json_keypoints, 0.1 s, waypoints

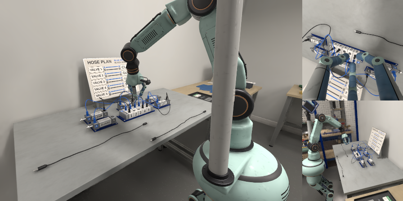R 434 119 1048, 18 -30 -94, 31 92 -23, 21, tips 0 -18 147, 16 9 147, -16 9 147. Base. Camera -211 589 1321, 70 -62 -36, -66 -75 3
{"arm": {"points": [412.5, 154.5, 1160.3, 427.5, 99.7, 1052.6, 440.3, 137.5, 1043.0], "thumb": [0.0, -18.3, 147.0], "index": [16.2, 9.2, 146.9], "middle": [-16.0, 9.3, 146.9]}, "base": [0.0, 0.0, 0.000]}

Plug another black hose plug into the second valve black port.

{"arm": {"points": [404.8, 211.5, 1050.5, 407.1, 117.5, 973.2, 409.5, 148.3, 946.5], "thumb": [0.0, -18.4, 146.5], "index": [15.7, 8.9, 147.3], "middle": [-16.2, 9.7, 147.3]}, "base": [-0.3, 0.7, 0.000]}
